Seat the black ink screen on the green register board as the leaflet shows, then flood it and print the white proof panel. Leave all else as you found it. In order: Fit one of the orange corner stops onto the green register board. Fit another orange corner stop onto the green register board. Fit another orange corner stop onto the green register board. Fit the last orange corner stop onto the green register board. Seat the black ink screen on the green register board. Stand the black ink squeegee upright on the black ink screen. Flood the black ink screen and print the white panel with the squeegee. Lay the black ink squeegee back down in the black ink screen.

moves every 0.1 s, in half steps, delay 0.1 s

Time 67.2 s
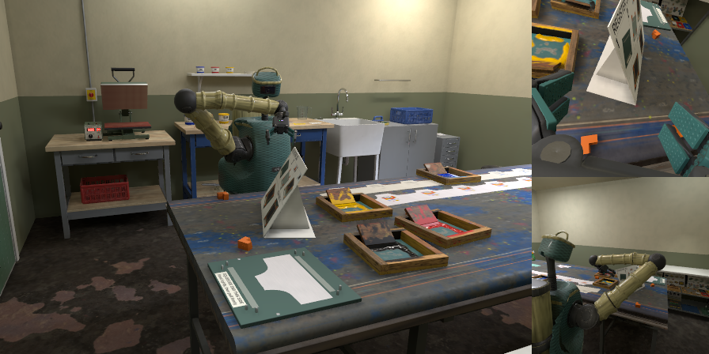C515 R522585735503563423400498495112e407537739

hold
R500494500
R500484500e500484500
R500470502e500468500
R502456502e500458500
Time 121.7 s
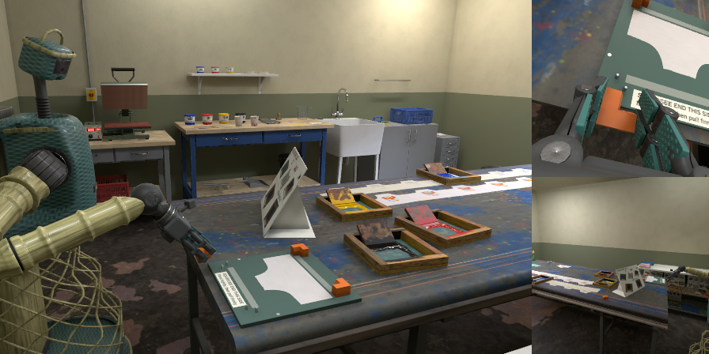C515 R461629529562574525537500407043e327613446

R564506526498502500500
R547512519
R527522514
R512522507
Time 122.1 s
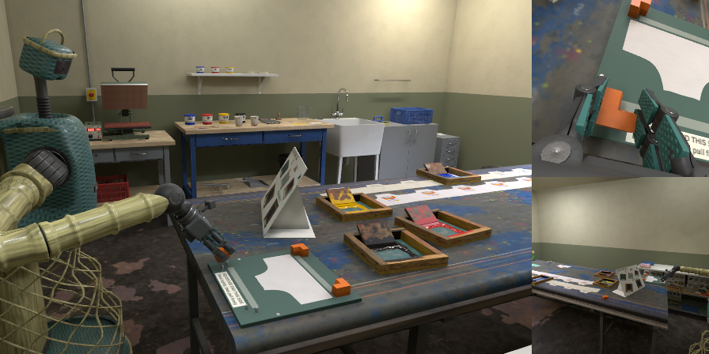C515 R473632533562575524536500407043e342601446

R504516502
R500512502
R498510502
R498512502
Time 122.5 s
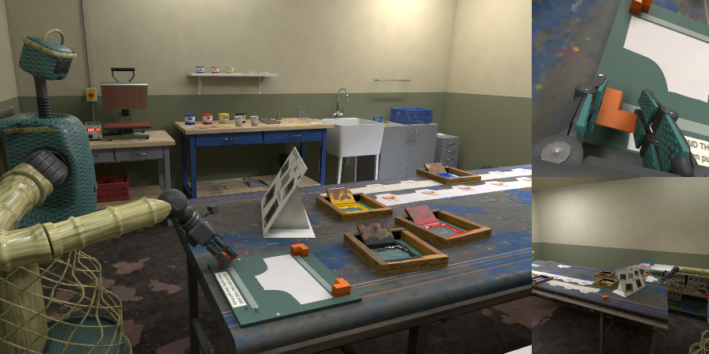C515 R474635534562575524536500407043e344599446

R498518502
hold
hold
R500506502
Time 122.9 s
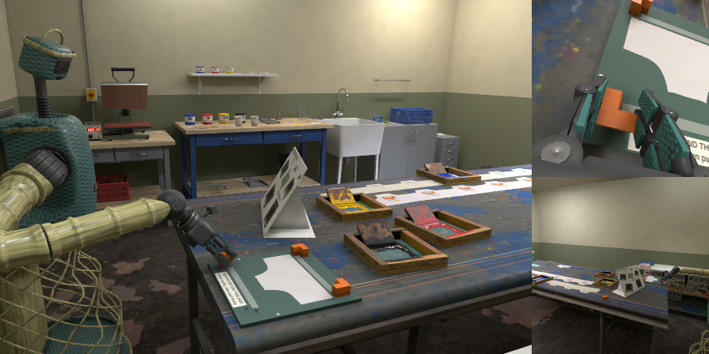C515 R474635534563574524536499407043e343600446

R500494502500498504500
R498492498
R496494498500500500500
R496502500
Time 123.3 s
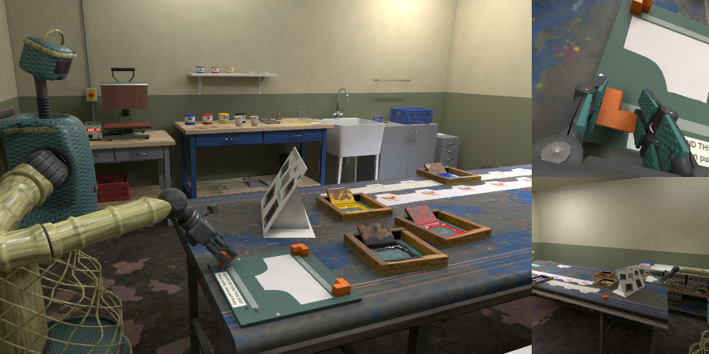C515 R474634534562575524537500407043e344600446

R498510500
R500512500
R500510502
R500506502
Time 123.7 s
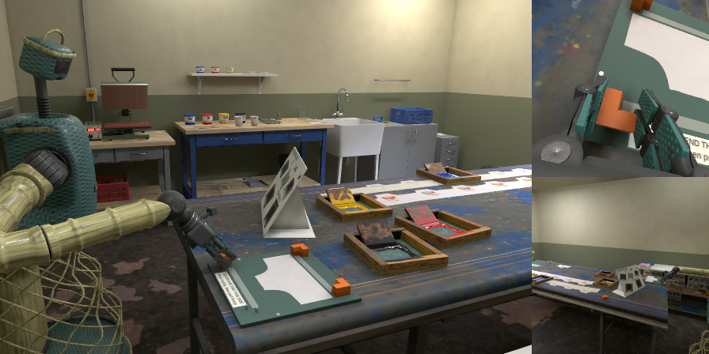C515 R473637534562575524537500407043e343600446

hold
R500500502
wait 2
R500504502
R500510502
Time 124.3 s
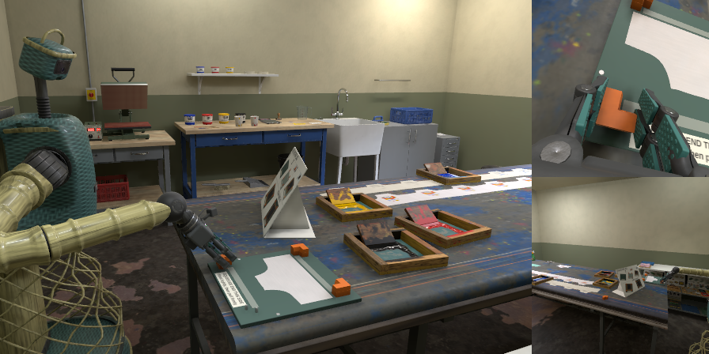C515 R473637534562575524537500407043e343600446

R500510502
R500504502500500500521
hold
hold
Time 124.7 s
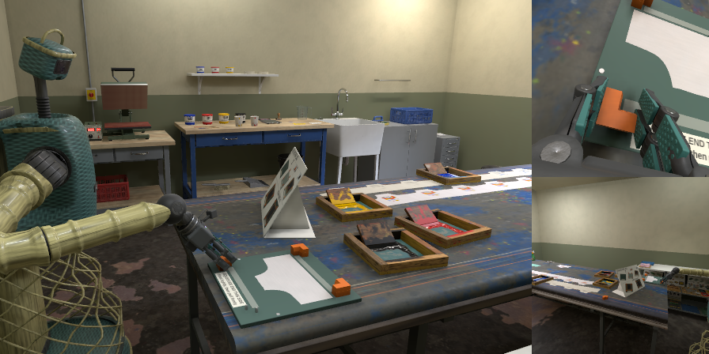C515 R473638534562575524537500407049e343600446

hold
R500496500
R496478498
R492460497
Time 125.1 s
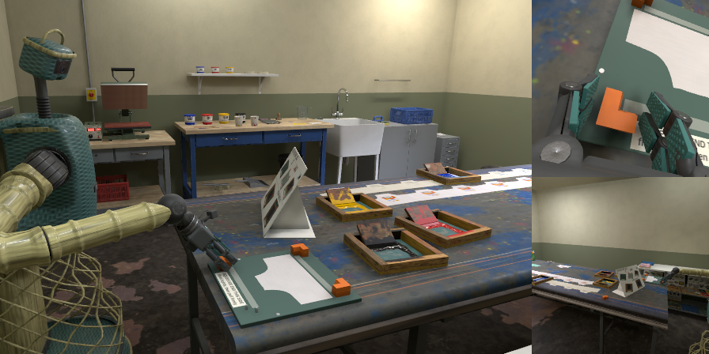C515 R473637533562575524537500407064e343600446

R488450497
R488448505500500500509
R487452541500500498500
R486458583502498498500
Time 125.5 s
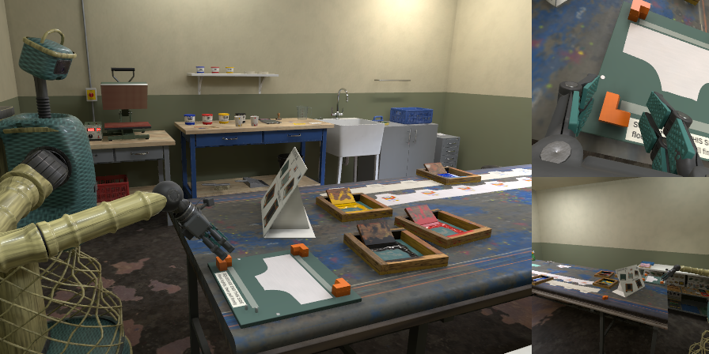C515 R471628534562575524537500407069e342601446

R487458603502498496500
R487460607
R489462607500500496500
R493466608502500496500
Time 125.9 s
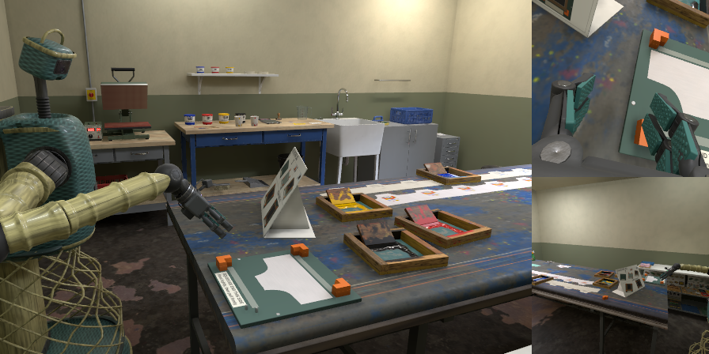C515 R468619555564573525537500407073e354591448

R495470608502498496500
R497472608
R500472610502498498500e591418552
R502472610502498496500
